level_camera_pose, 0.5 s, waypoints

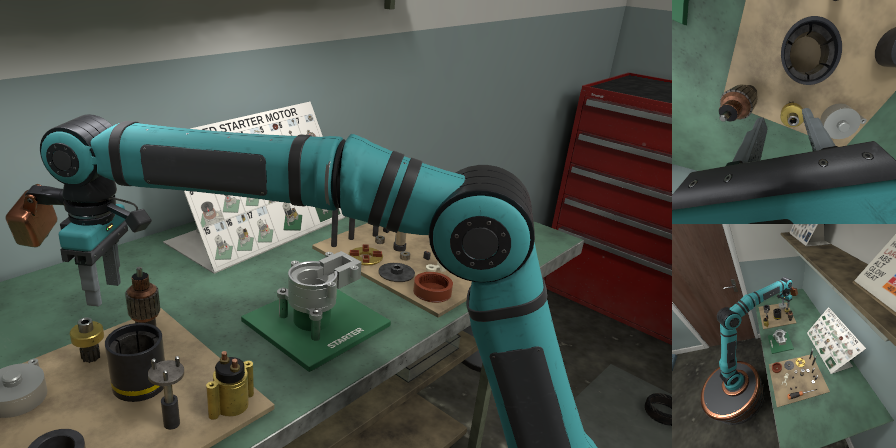R -341 511 804, 0 100 0, -15 0 -99, 50. Base. Camera 654, 2 44 90, 100 -4 0
R415628451500600500485500401050 B500500500

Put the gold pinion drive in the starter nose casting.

R405635450500600500478500402050
